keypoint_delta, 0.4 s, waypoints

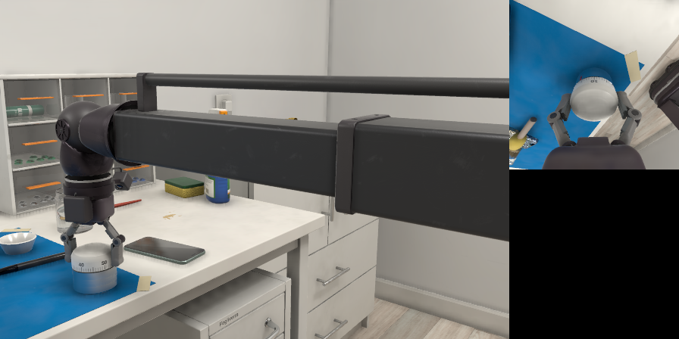R -234 278 684, 0 100 0, 98 0 -21, 61. Camera 318, 0 20 98, 100 0 0

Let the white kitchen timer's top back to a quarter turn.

R500501500510500490489500510
